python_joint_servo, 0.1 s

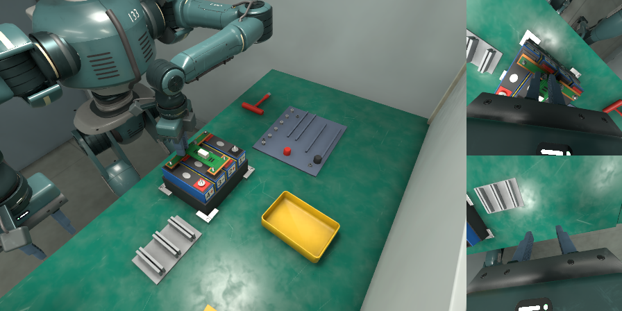R joints 101 75 -89 110 -84 99 -150, 400 -372 992, 0 0 -100, 8 -100 0, 46. L joints 94 9 -93 103 -86 87 123, 354 -42 929, -2 -1 -100, -48 88 0, 16. Torso joints 356. Base. Camera 791 -312 1425, -47 49 -73, 76 65 -4
right.servo_j([1.756, 1.315, -1.560, 1.915, -1.465, 1.734, -2.616])
right.gripper.move(0.046)
left.servo_j([1.639, 0.164, -1.618, 1.805, -1.496, 1.514, 2.141])
left.gripper.move(0.016)
torso.move(0.356)
base.move(0.000, 0.000, 0.000)

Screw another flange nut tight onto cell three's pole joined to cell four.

left.servo_j([1.643, 0.164, -1.622, 1.809, -1.498, 1.509, 2.331])
